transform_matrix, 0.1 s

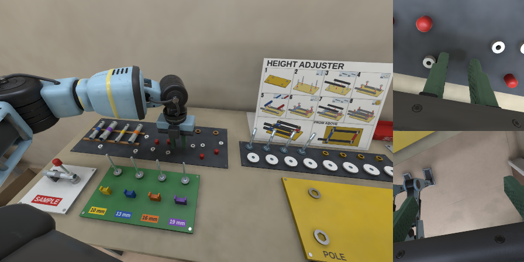R 322 -500 1098, 0 0 -100, 0 -100 0, 110. L 543 199 837, 0 0 -100, 19 -98 0, 26. Base. Head 18 43. Camera 216 26 1241, 70 23 -68, 31 -95 0
right matrix: 1.000 -0.002 0.002 0.322 -0.002 -1.000 0.000 -0.500 0.002 0.000 -1.000 1.098; gripper: 0.110
left matrix: 0.982 0.188 -0.003 0.543 0.188 -0.982 0.003 0.199 -0.003 -0.004 -1.000 0.837; gripper: 0.026
base: 0.000 0.000 0.000
head: 0.318 0.745

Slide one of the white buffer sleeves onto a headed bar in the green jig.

right matrix: 1.000 -0.002 0.001 0.322 -0.002 -1.000 -0.001 -0.500 0.001 0.001 -1.000 1.098
left matrix: 0.982 0.188 -0.001 0.542 0.188 -0.982 0.002 0.199 -0.001 -0.003 -1.000 0.837
head: 0.316 0.745
